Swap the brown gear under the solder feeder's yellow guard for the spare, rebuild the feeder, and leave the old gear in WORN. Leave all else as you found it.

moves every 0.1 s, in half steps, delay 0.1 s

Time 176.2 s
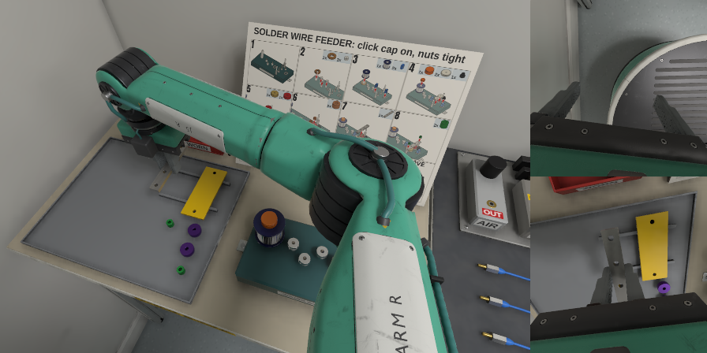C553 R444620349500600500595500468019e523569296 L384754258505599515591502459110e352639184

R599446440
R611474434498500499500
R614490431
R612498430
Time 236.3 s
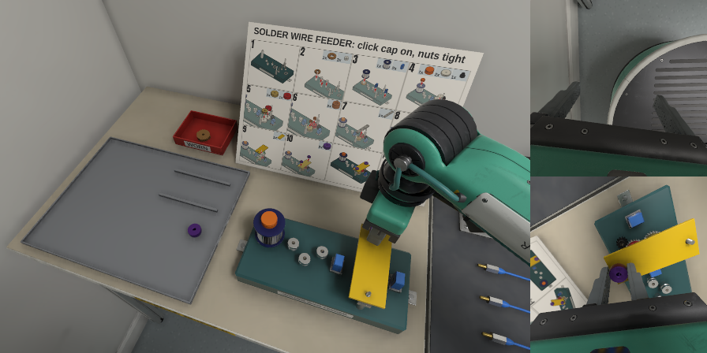C553 R536619309500600500429500430026e591570235 L384754258505599515591502459110e352640184

R496498500502616501500
R496498500502616501500
R496498500502616501500
R496498500502616501500
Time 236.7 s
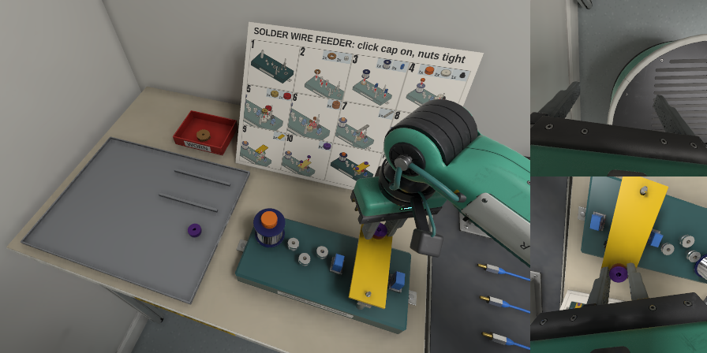C553 R536619309500600500400500509026e591571235 L384754258505599515591502459110e352639184

R496498500502616501500
R496498500502616501500e500500500
R496498500502616501500
R497498501502618501500
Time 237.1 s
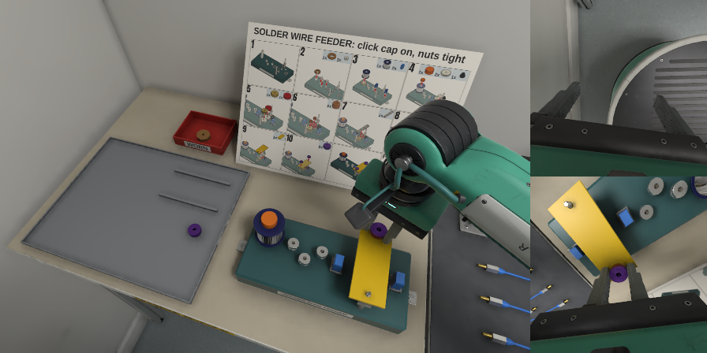C553 R536619309500600500443500582026e590572235 L384754258505599515591502459110e352640184

R497498501502614501500
R497498501502614501500
R497498501500598500500
R497498501500570500500
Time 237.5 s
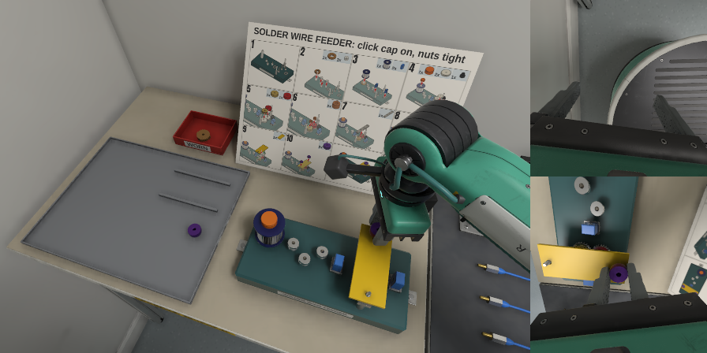C553 R536619309500600500520500598026e590574235 L384754258505599515591502459110e352640184

R497498501500542500500
hold
hold
R497498501500500500510
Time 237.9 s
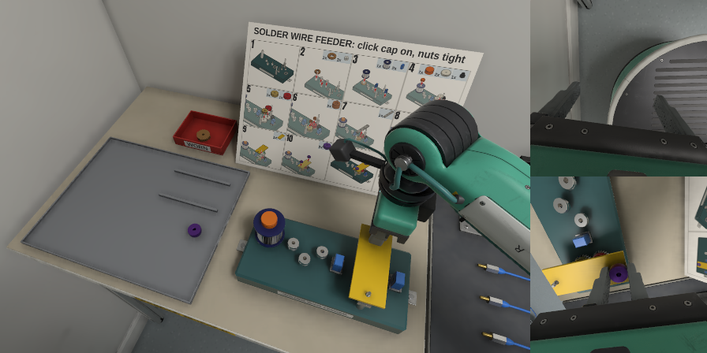C553 R536619309500600500538500592026e590575235 L384754258505599515591502459110e352640184

R497498501500500500508
hold
hold
R497496497501498498500
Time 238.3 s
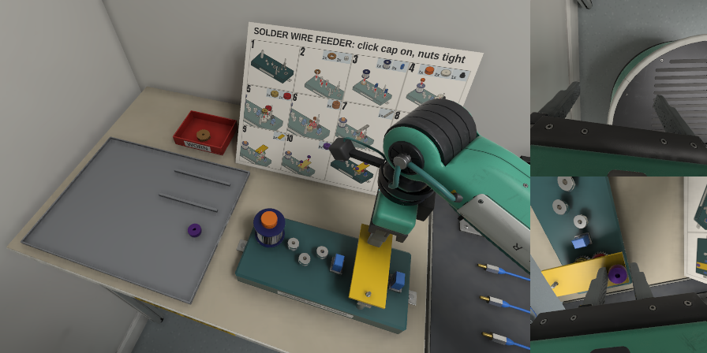C553 R536619310500600500538501592034e590575235 L384754258505599515591502459110e352640184

R497498497501474498500
R498498499500442500500
R498498499500414500500e502490501
R499498497500396500500
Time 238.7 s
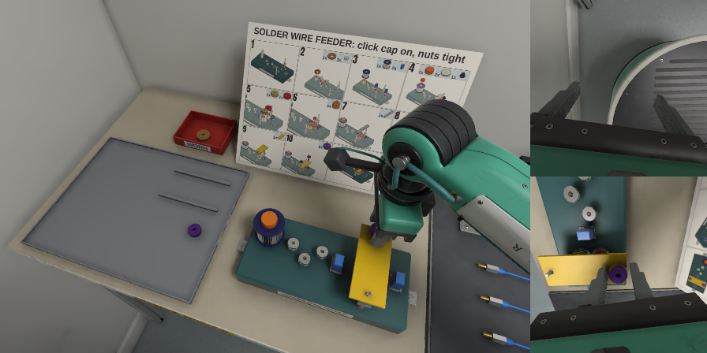C553 R536619310500600500510500599034e590575235 L384754258505599515591502459110e352640184

R499498497500388500500
R498498499500384500500
R498496499500384500500
R496496498500384500500
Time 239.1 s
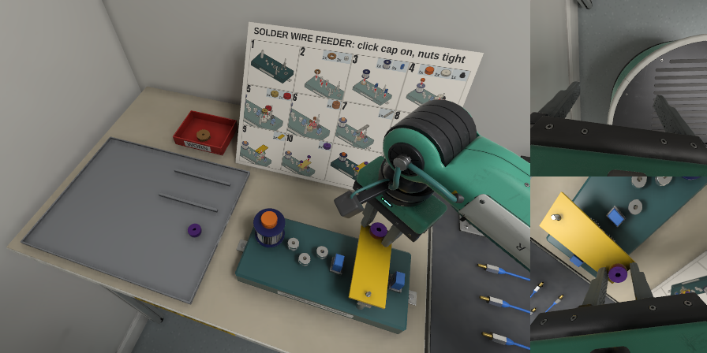C553 R536619310500600500425500566034e590573235 L384754258505599515591502459110e352639184

R496498498500384500500e501490503
R498500499500384500500
R499498497500386500500
R499498497500384500500
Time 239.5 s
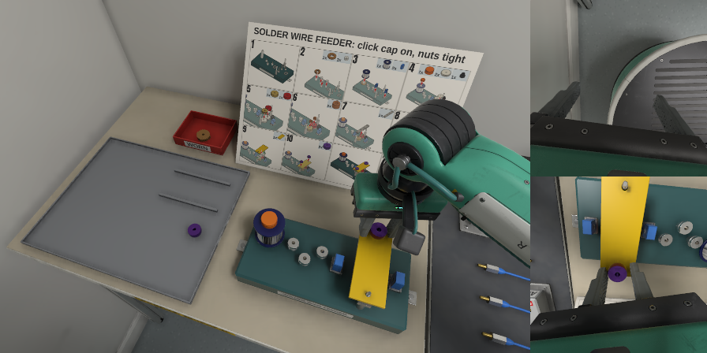C553 R536619310500600500400500497034e590571235 L384754258505599515591502459110e352640184

R499498497500384500500
R498498499500386500500
R498498499500384500500e502488501
R496498498500382500500
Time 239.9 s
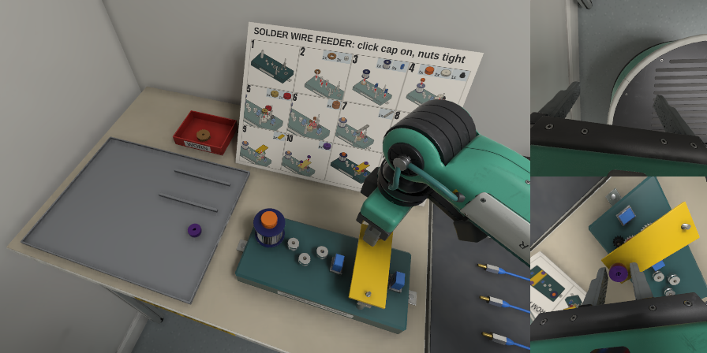C553 R536619310500600500447500415034e591570235 L384754258505599515591502459110e352639184

R499496497500384500500
R499498497500384500500
R499498497500386500500
R496498498500384500500
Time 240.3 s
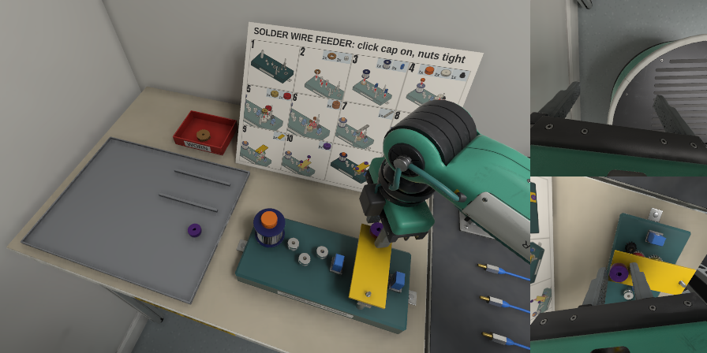C553 R536619310500600500531500405034e591568235 L384754258505599515591502459110e352639184

R498498499500384500500
R498498499500384500500
R499498497500384500500e502488501
R498498499501386498500
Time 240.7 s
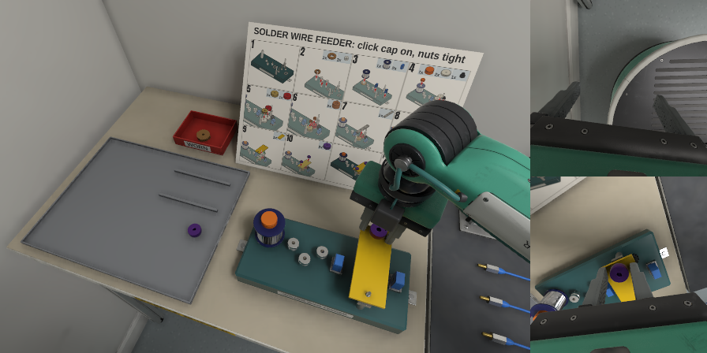C553 R536619310500600500592500462034e591567235 L384754258505599515591502459110e352639184

R498496499501404498500
R498496499500428500466
R499498497500460500500
R499498497500486500500
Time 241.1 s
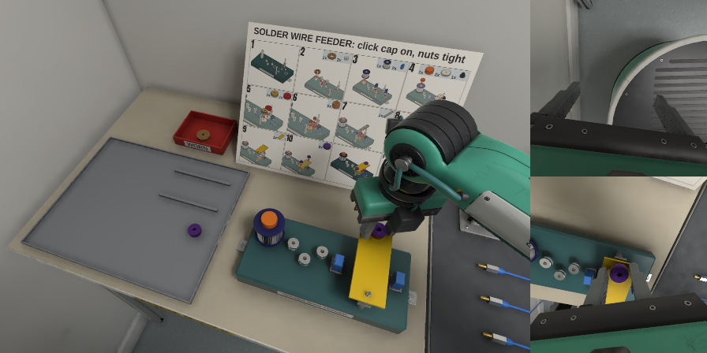C553 R536619310500600500599500514026e591566235 L384754258505599515591502459110e352640184

hold
hold
R496498498500524500500
R496498498500558500500
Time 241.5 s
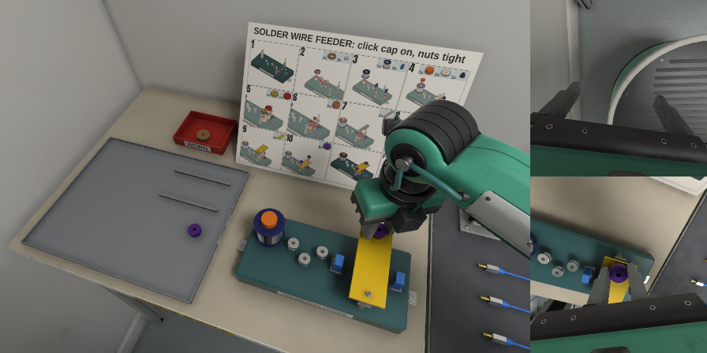C553 R536619310500600500599500510026e591566235 L384754258505599515591502459110e352640184

R496498498500586500500
R496498498500606500500
R496498498500614500500e499502502
R496498498500614500500
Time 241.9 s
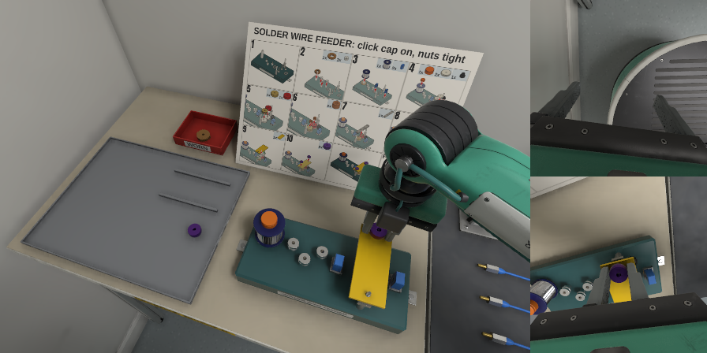C553 R536619310500600500580500441026e591567235 L384754258505599515591502459110e352640184

R496498498500614500500
R494498498500616500500
R494498498500618500500
R494498500502616501500e500502500
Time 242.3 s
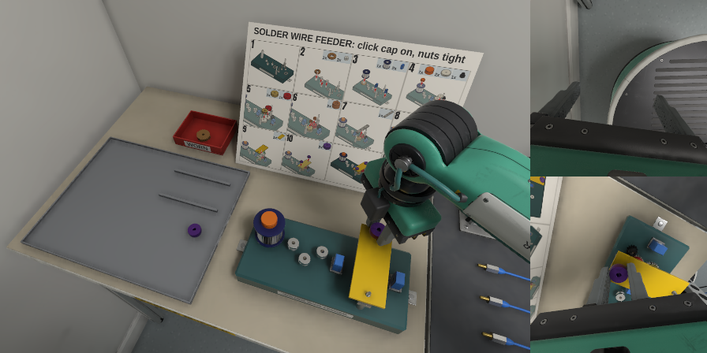C553 R536619310500600500507500400026e591569235 L385754258505599515591502459110e352640184

R494498500502616501500
R494498500502616501500
R496498500502616501500
R496498500502616501500
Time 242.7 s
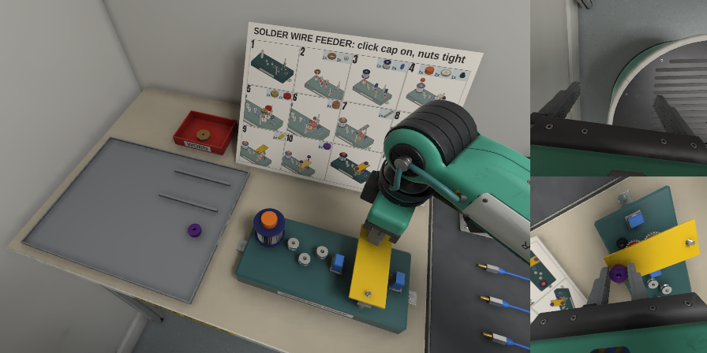C553 R536619309500600500437500422026e591570235 L384754258505599515591502459110e352640184

R496498500502618501500e501502498
R495498502502616501500
R495498502502616501500
R495498502502616501500
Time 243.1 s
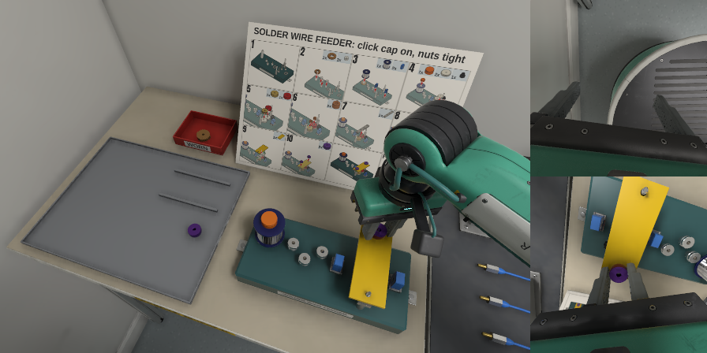C553 R536619309500600499400500509026e591571235 L384754258505599515591502459110e352640184

R497498503503616499500
R497498501503616499500
R497498501502616501500e498506499
R497498501500616500500
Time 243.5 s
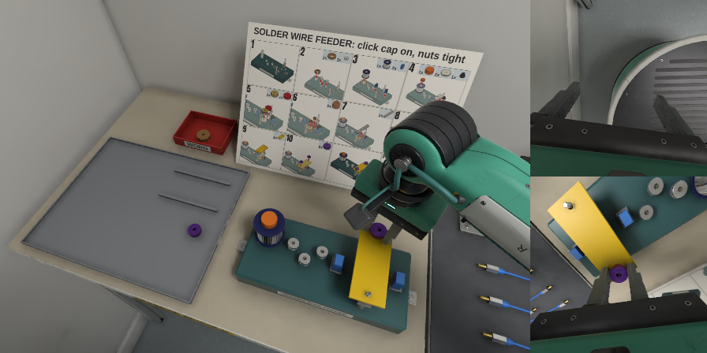C553 R536619309500600500443500582026e590573235 L384754258505599515591502459110e352639184

R497498501500616500500
R497498501502616501500e500502500
R497498501502596501500
R497498501500572500500
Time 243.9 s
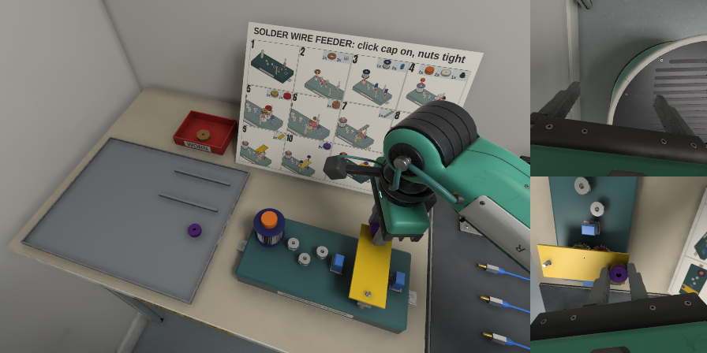C553 R536619310500600500513500599026e590574235 L384754258505599515591502459110e352640184

R498498499500540500500
R498498499502516501500
hold
hold
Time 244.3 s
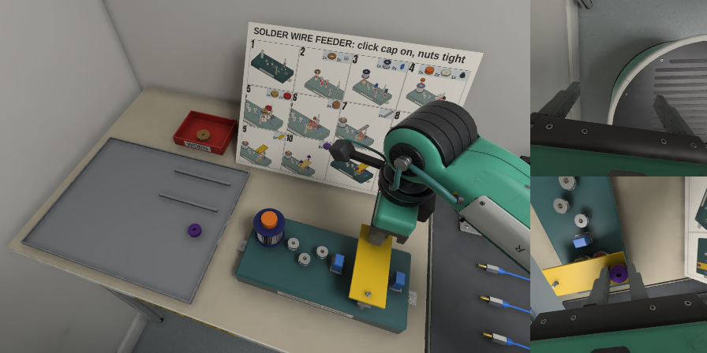C553 R536619310500600500538500593026e590574235 L384754258505599515591502459110e352640184

R498498499501500498510
R498498499501500498508
hold
hold
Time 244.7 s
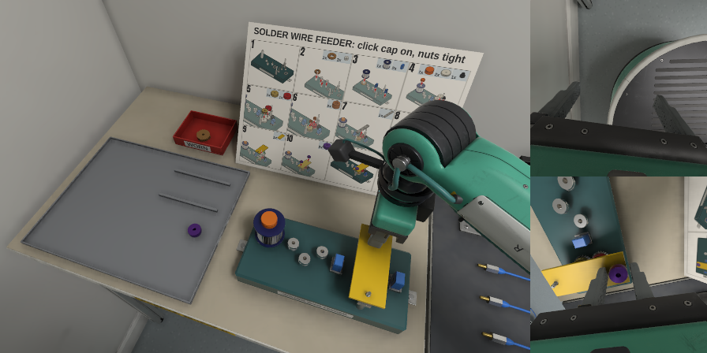C553 R536619310500600500538500592034e590574235 L384754258505599515591502459110e352640184

R498498499500490500500
R498498499500460500500
R498498499500428500500
R496498498500404500500
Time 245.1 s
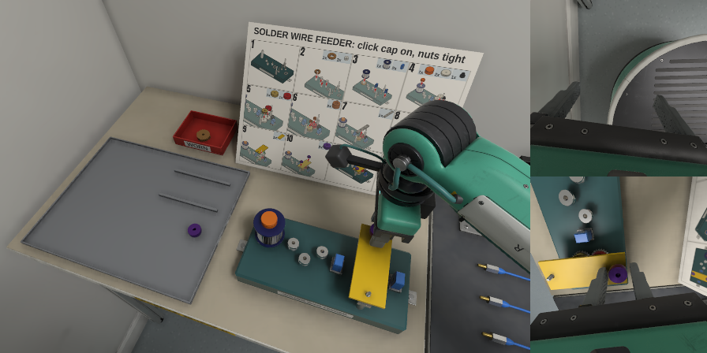C553 R536619310500600500510500599034e590574235 L384754258505599515591502459110e352640184

R496498498500390500500
R498498499500384500500
R499498497500382500500
R499496497500384500500e502488501
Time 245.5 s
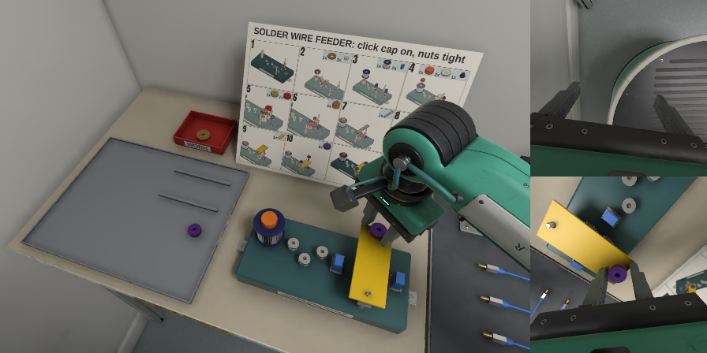C553 R536619310500600500441500581034e590573235 L384754258505599515591502459110e352640184

R498496499501384498500
R498498499501386498500
R496498498500386500500
R499498497500384500500
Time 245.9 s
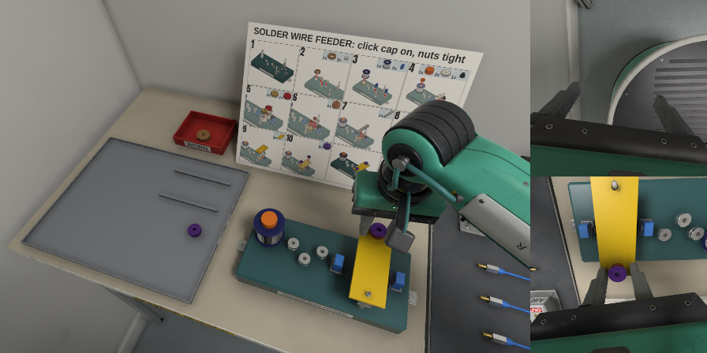C553 R536619310500600500400500507034e590571235 L384754258505599515591502459110e352639184

R499498497500384500500
R498498499500384500500
R498498499500386500500e502488501
R498498499500386500500
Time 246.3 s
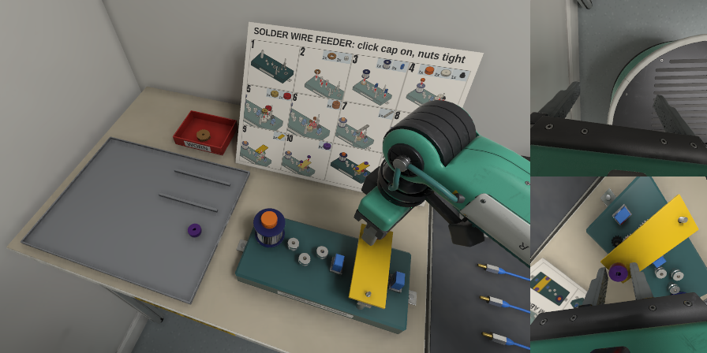C553 R536619310500600500438500422034e591570235 L384754258505599515591502459110e352639184

R499498497500384500500
R497498497500382500500
R497498497500382500500
R498498499500384500500
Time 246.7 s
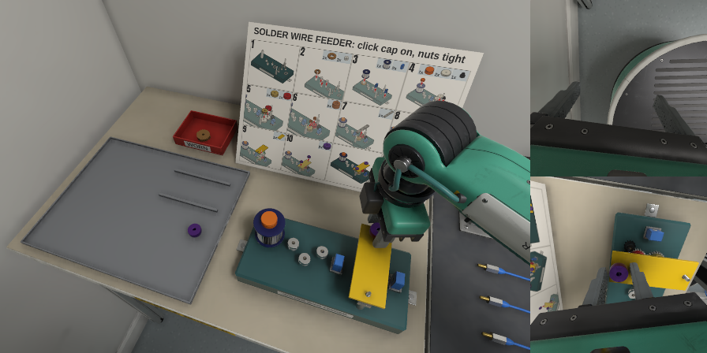C553 R536619310500600500509500400034e591569235 L384754258505599515591502459110e352639184

R498498499500384500500
R499498497501384498500e502488501
R499498497501384498500
R498496499500384500500
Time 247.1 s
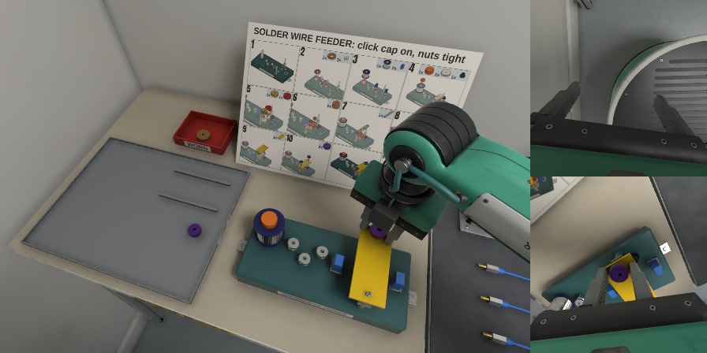C553 R536619310500600501588500452034e591567235 L384754258505599515591502459110e352640184

R498498499498392499500
R498498499501416498500
R498498499501444498466
R499496497500472500500
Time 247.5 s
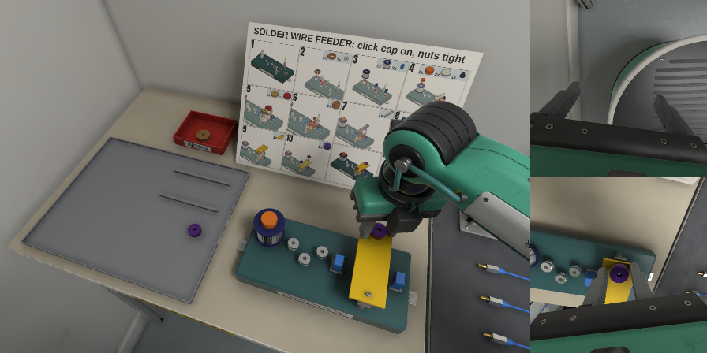C553 R536619310500600500599500513026e591567235 L384754258505599515591502459110e352640184

R496496498
hold
R496496498500510500500
R496496498500540500500
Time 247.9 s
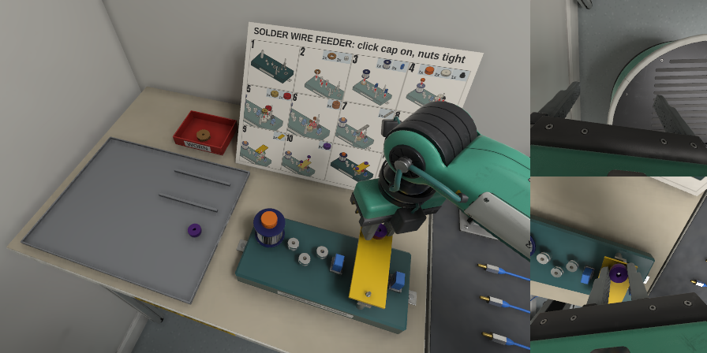C553 R536619310500600500599500515026e591567235 L384754258505599515591502459110e352640184

R496496498500570500500
R496496498500594500500
R496496498500606500500e499500502
R496496498500612500500
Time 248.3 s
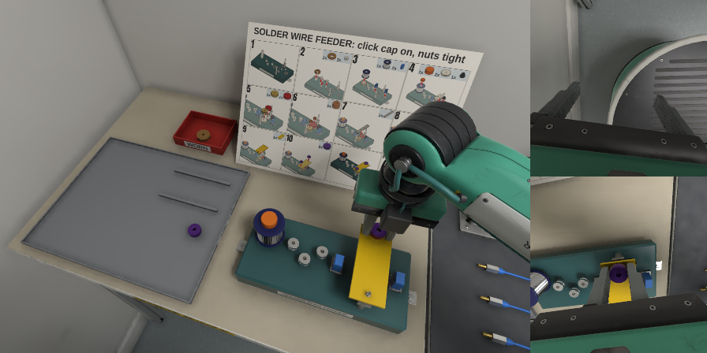C553 R536619310500600500588500452026e591567235 L384754258505599515591502459110e352639184

R496496498500610500500
R496496498502612501500
R496496498502614501500
R496496498502612501500e500500500
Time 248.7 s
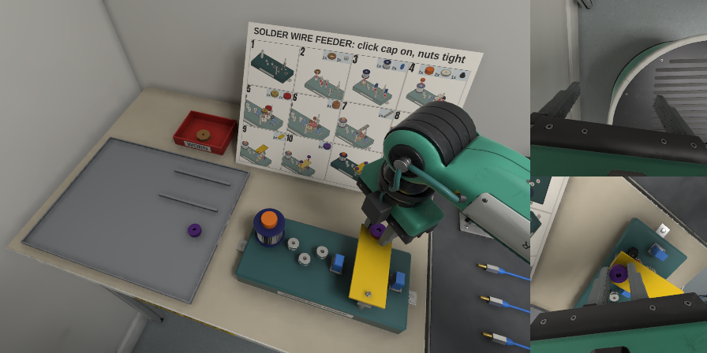C553 R536620310500600500534500406026e591568235 L384754258505599515591502459110e352639184

R496496500502612501500
R496496500502612501500
R496496500502612501500
R496496500502612501500
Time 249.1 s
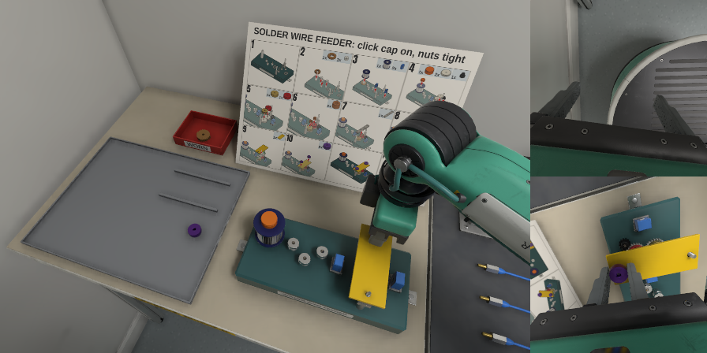C553 R536620309500600499443500418026e591570235 L384754258505599515591502459110e352639184

R496496500502612501500
R496496500502612501500e501502498
R496496500503606499500
R496496500503590499500
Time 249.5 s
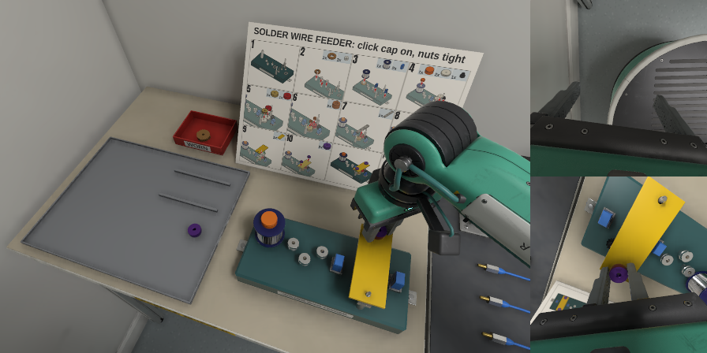C553 R536620309500600500401500485026e591571235 L384754258505599515591502459110e352640184

R496496500502570501500
R496496500500550500500
R496496500500538500500
R497496501502538501500
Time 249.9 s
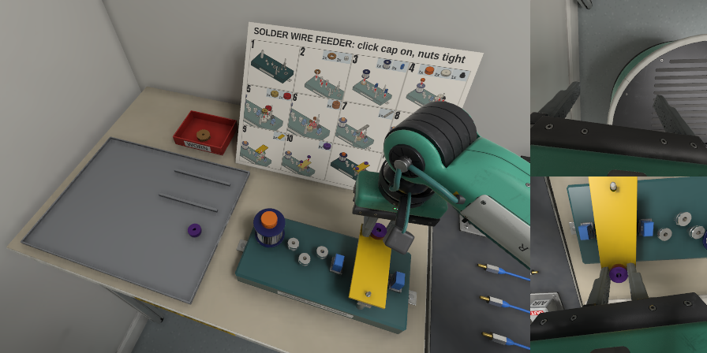C553 R536620309500600500404500527026e591572235 L384754258505599515591502459110e352640184

R497496501502540501500
R497496501500544500500
R497496501500544500500
R497496501503544499500
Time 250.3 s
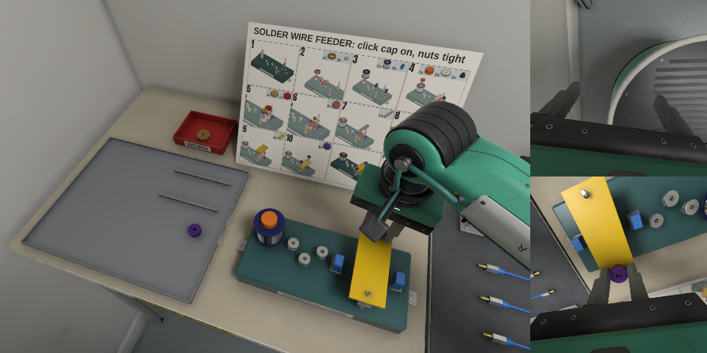C553 R536620309500600499417500556026e590573235 L384754258505599515591502459110e352640184

R497496501503544499500
R497496501500544500500e498498504
R497496501500544500500
R497496501500544500500
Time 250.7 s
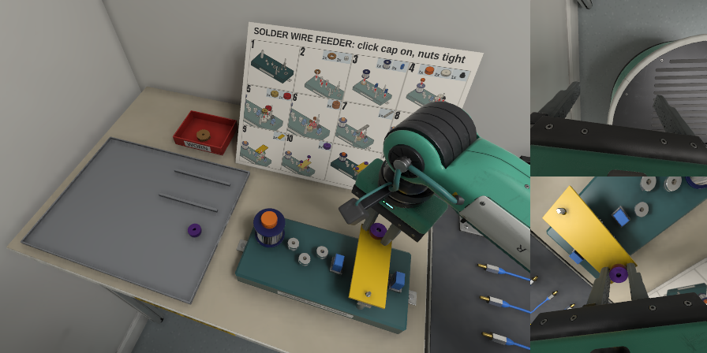C553 R536620309500600500440500580026e590573235 L384754258505599515591502459110e352639184

R497496501500544500500
R497496501500544500500
R497496501500540500500
R497496501500530500500
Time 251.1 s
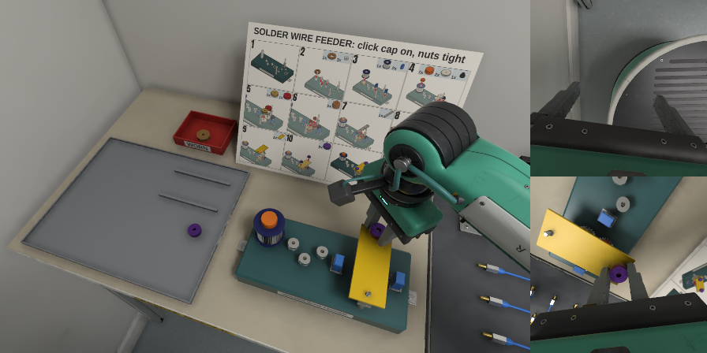C553 R536620309500600500467500594026e590574235 L384754258505599515591502459110e352639184

R497496501501522498500
R497496501501518498500
R498498499500494500500
hold
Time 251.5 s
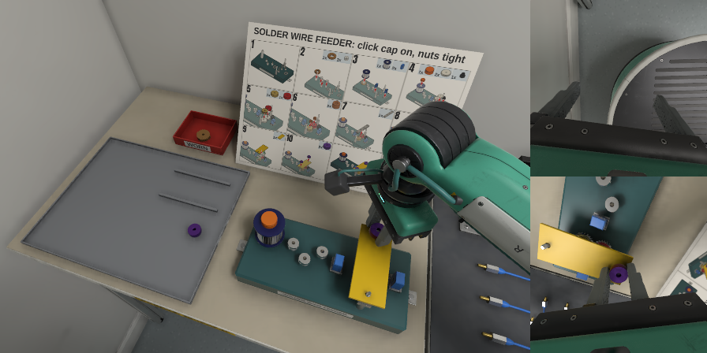C553 R536620309500600500475500597026e590574235 L384754258505599515591502459110e352639184

hold
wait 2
R498498499500498500514
hold
hold
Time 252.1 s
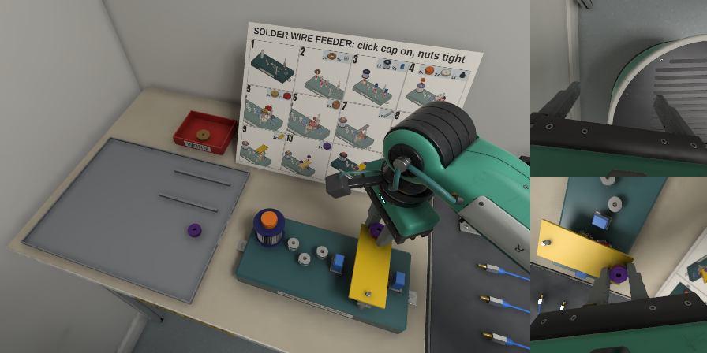C553 R536620310500600500473500596038e590574235 L384754258505599515591502459110e352639184

hold
R497492497
R497476497
R489464500500484500503
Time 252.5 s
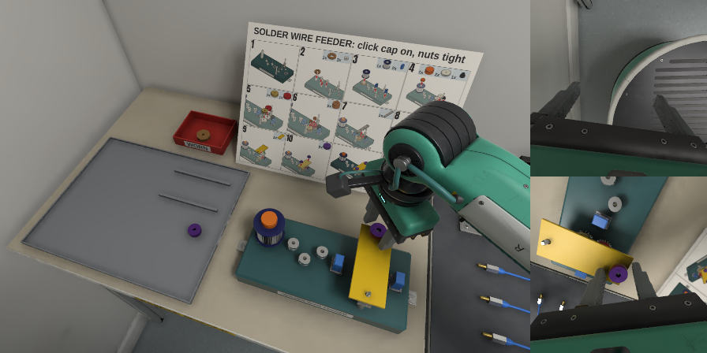C553 R536619310500600500472500596040e590574235 L384754258505599515591502459110e352639184

R470460505500446500500
R447464508500414500500
R424476509500404500500
R409484514500400500500
